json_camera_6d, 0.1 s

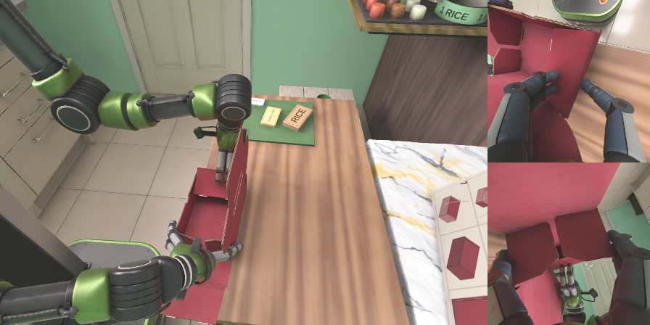R -102 174 671, -1 -18 98, -97 -24 -5, 126, tips 0 -93 134, 12 64 148, -12 69 148. L -53 34 752, -14 89 44, -3 -45 89, 33, tips 0 27 146, 12 -22 146, -12 -24 146. Base. Camera 663, -1 -66 -75
{"right": {"position": [-0.102, 0.174, 0.671], "rotation": [-0.248, 0.953, 0.177, -0.969, -0.242, -0.054], "gripper": 0.126, "thumb": [0.000, -0.093, 0.134], "index": [0.012, 0.064, 0.148], "middle": [-0.012, 0.069, 0.148]}, "left": {"position": [-0.053, 0.034, 0.752], "rotation": [-0.990, -0.114, -0.087, -0.026, -0.451, 0.892], "gripper": 0.033, "thumb": [0.000, 0.027, 0.146], "index": [0.012, -0.022, 0.146], "middle": [-0.012, -0.024, 0.146]}, "base": [0.000, 0.000, 0.000]}

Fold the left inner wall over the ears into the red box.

{"right": {"position": [-0.103, 0.172, 0.673], "rotation": [-0.239, 0.955, 0.176, -0.971, -0.231, -0.062], "gripper": 0.126, "thumb": [0.000, -0.090, 0.136], "index": [0.012, 0.065, 0.148], "middle": [-0.012, 0.070, 0.148]}, "left": {"position": [-0.052, 0.038, 0.747], "rotation": [-0.983, -0.142, -0.115, -0.039, -0.452, 0.891], "gripper": 0.020, "thumb": [0.000, 0.022, 0.145], "index": [0.012, -0.023, 0.146], "middle": [-0.012, -0.024, 0.146]}, "base": [0.000, 0.000, 0.000]}
